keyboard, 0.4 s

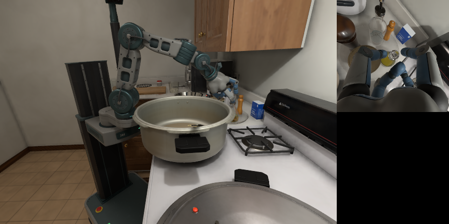R 293 227 771, 63 72 29, 21 20 -96, 47, tips 0 -33 157, 41 0 158, 0 33 158, 21 0 116. Camera 1276, -2 35 93, 100 5 0

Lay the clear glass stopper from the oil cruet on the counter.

> d21 f16 w9 x1
